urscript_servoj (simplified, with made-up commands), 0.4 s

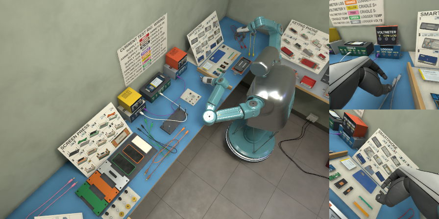R joints 151 72 -80 123 -83 100 -125, 469 -309 221, 0 4 -100, 100 -7 0, 11, tips 15 28 124, 15 65 125, 6 44 75. L joints 97 44 -67 137 -136 87 -61, 549 80 70, 23 -57 -79, -93 -36 -1, 9, tips 15 -30 124, 15 -63 125, 6 -44 74. Torso joints 86. Base. Camera 243 1246 1474, 27 -46 -85, -86 -51 -1
right: servoj([2.6276, 1.2625, -1.4030, 2.1406, -1.4548, 1.7466, -2.1759])
right: rq_move(226)
right: set_thumb([0.015, 0.028, 0.124])
right: set_index([0.015, 0.065, 0.125])
right: set_middle([0.006, 0.044, 0.075])
left: servoj([1.7000, 0.7760, -1.1698, 2.3919, -2.3686, 1.5256, -1.0653])
left: rq_move(231)
left: set_thumb([0.015, -0.030, 0.124])
left: set_index([0.015, -0.063, 0.125])
left: set_middle([0.006, -0.044, 0.074])
set_torso([0.086])
set_base([0.000, 0.000, 0.0000])

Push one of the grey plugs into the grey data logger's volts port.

right: servoj([2.6270, 1.2621, -1.4032, 2.1407, -1.4548, 1.7456, -2.1753])
right: rq_move(225)
right: set_index([0.014, 0.065, 0.126])
left: servoj([1.8342, 0.4439, -1.4106, 2.2265, -2.5012, 1.9241, -0.5375])
left: set_index([0.015, -0.064, 0.125])
left: set_middle([0.006, -0.043, 0.074])
